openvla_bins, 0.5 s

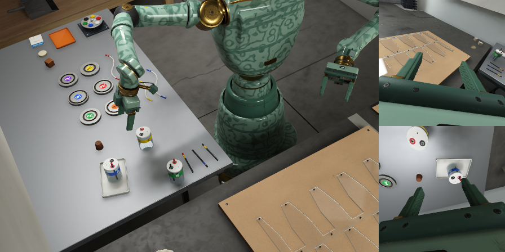R -222 -24 1703, -16 74 65, 42 65 -64, 76. L 511 -110 1730, -37 83 -42, -92 -25 31, 76. Camera 1468, -8 -66 -75

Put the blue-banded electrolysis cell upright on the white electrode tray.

done
